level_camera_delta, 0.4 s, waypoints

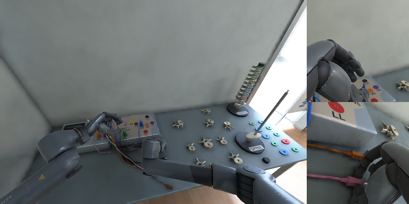R 22 669 405, 1 100 0, 45 0 89, 0, tips 16 34 106, 25 58 108, 6 44 70, -13 40 61. L -151 414 373, 67 68 30, 8 35 -94, 22, tips 17 -28 124, 25 -67 124, 6 -66 125, -13 -41 66. Base. Camera 667, 0 61 80, 100 0 0

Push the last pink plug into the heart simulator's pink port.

R500493500500500500499t503510496i499490495m500500496r500501496 L501501501500500500501t500499500i500500500m500500500r500500500 B500500500
